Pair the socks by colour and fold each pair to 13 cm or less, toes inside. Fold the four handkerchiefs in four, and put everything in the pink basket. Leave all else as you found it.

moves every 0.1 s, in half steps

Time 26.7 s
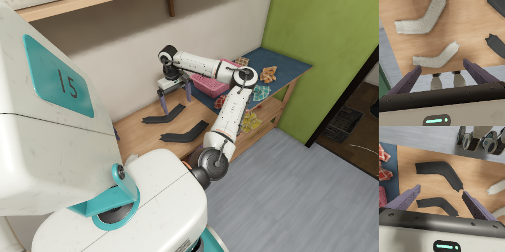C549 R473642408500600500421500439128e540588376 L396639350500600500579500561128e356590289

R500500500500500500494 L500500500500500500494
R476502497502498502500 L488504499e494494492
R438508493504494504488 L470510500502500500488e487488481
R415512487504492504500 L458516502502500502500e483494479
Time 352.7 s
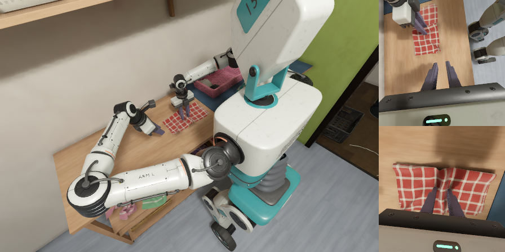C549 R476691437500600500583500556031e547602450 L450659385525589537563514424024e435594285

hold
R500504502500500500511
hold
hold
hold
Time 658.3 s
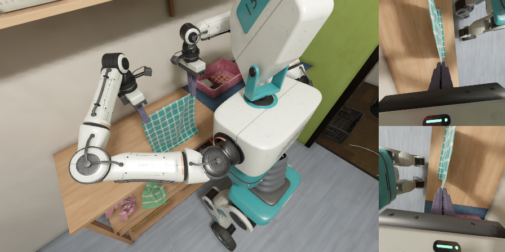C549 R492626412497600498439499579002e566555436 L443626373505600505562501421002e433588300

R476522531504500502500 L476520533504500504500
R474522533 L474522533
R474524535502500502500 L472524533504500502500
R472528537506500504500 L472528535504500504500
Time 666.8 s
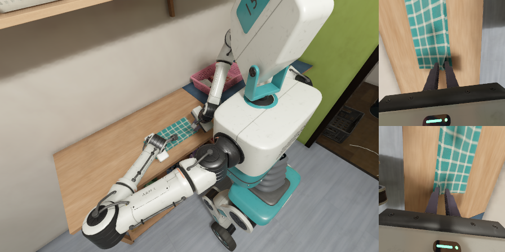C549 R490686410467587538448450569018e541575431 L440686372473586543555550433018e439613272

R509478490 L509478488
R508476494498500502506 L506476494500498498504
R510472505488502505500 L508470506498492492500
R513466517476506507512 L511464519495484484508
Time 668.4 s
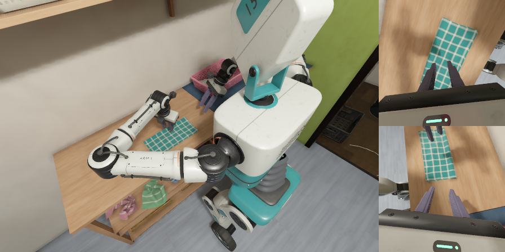C549 R504667430447583481466500594046e607585463 L457670400493596526592516464034e429605314

R509494527471504508500 L523504547497482488500
R507494526471504510503 L523504547497484488500
R507496526471506510500 L525504549499484490500
R505498526471506510500 L525504551499482490503
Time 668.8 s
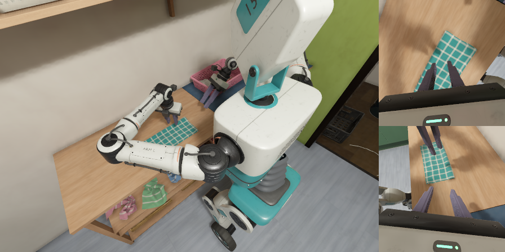C549 R506665436440573466470518593052e618597464 L462671411498597523597507477034e431606327

R503498524471504508500 L525506551497482490500e515500557
R503498522473504509500 L523508547497484490500e515496549
R501498514484504507500 L514506529e510502531
R500500504494502502503 L505500510500498498500e503504510
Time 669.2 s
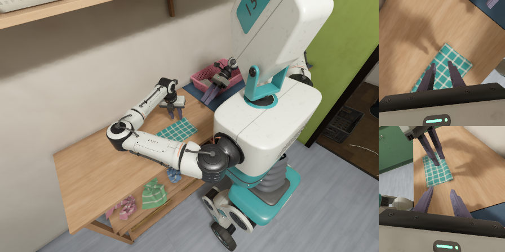C549 R506665441435562456471534590052e623605463 L467673420502598520599500487037e434607338

R498498500500500500500
hold
hold
hold
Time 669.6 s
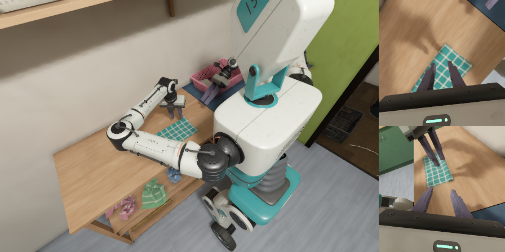C549 R506665441435562456471534590055e622605464 L467672420503598520599500487037e434607338

hold
L509514519
L520528537
L522532539
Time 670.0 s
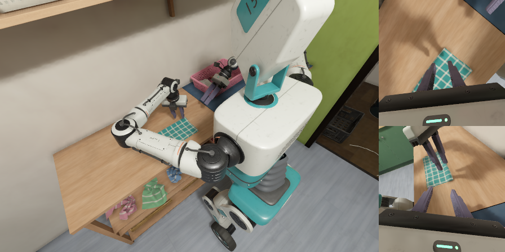C549 R506665441435562456471534590055e622605464 L470676425503598520599500487037e436608342

L520528535
L516528529
L513528525
L511526519
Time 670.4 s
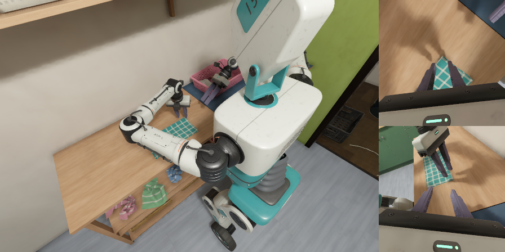C549 R506665441435562456471534590055e622605464 L473682431503598520599500487037e440612349

L509526515
L507524512
L504522508
L502520502
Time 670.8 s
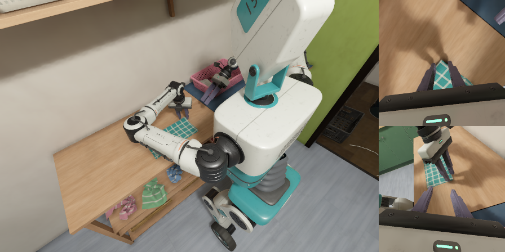C549 R506665441435562456471534590055e622605464 L475688433503598520599500487037e441615352

L500516500
L500514500e500500500
L500512500
L500506500500500500497
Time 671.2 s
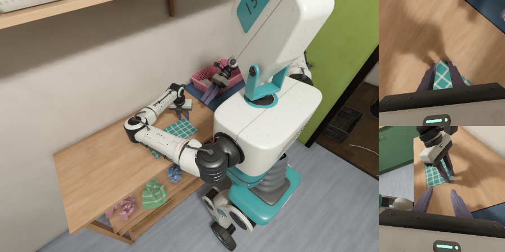C549 R506665441435562456471534590055e622605464 L475690433503598521599500487037e441615352

R500500500 L500504500
hold
L500504500500500500496
L500504500500500500509
hold
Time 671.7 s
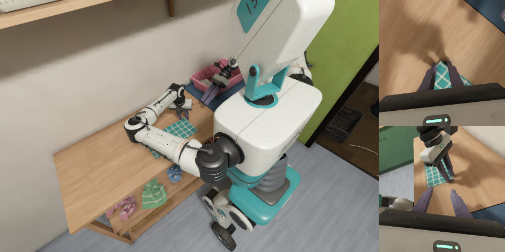C549 R506665441435562456471534590055e622605464 L475690434503598521599500487033e441615352

hold
L498504500500500500496
hold
hold
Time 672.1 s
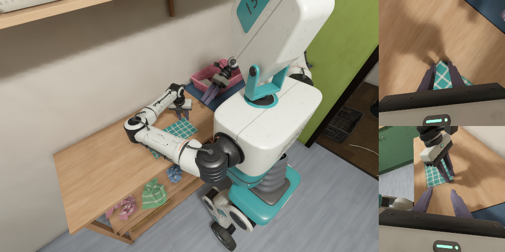C549 R506665441435562456471534590055e623605464 L475690434503598521599499487033e441615352

hold
hold
hold
L500504500500500502493
hold
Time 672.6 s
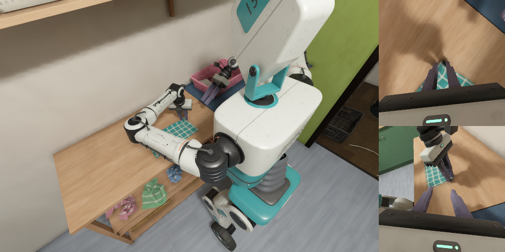C549 R506665441435562456471534590055e623605464 L475690434503598521599500487022e441615352

hold
hold
L498504500500500500495
hold
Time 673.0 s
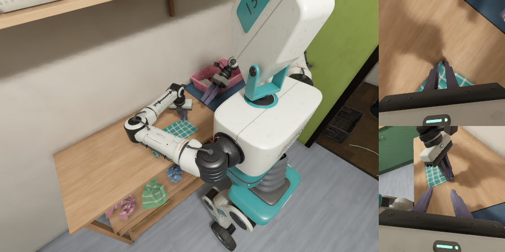C549 R506665441435562456471534590055e623605464 L475690434503598521599500487018e442615352

hold
hold
L498504498500500500493
hold
hold
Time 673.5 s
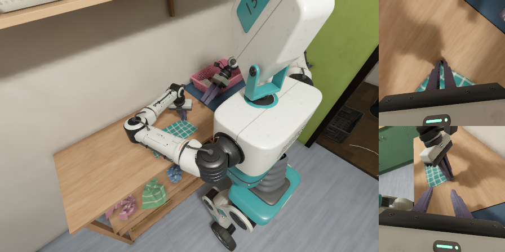C549 R506665441435562456471534590055e623605464 L475690434503598521599500487011e441615352

L500504500
L500504500500500500495
L498504500500500500495
L500504498500500500495
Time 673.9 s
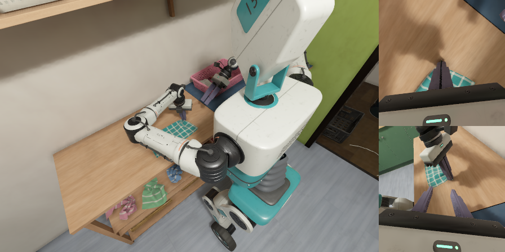C549 R506665441435562456471534590055e622605464 L474690434503598521599500487002e441615352

L500504498
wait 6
L500498498
L500492498500502498500
L502486498500504496500
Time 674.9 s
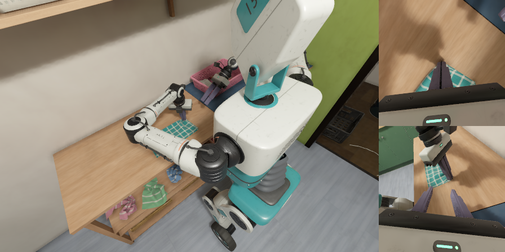C549 R506665441435562456471534590055e623605464 L475690433503598521599499487002e441615351

L504482496500504496500
L504478494502504496500
L504478494502504496500
L504476494502506494500
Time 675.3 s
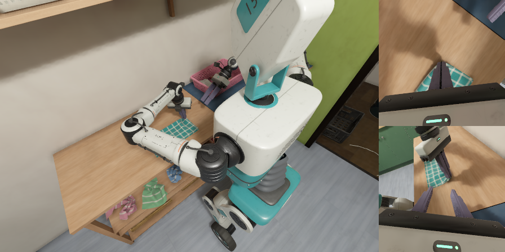C549 R506665441435562456471534590055e623605464 L475685432507597522599497483002e440614349

L504472492502508492500
L507470490502510492500
L509468488502510492500
L509464486502508492500
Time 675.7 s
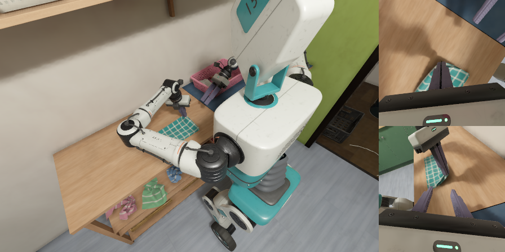C549 R506665441435562456471534590055e623605464 L477678430514596524597492477002e438613345

L511460487502508492500
L511456485502510492500e491480483
L511458485502508492500
L507474490502506496500
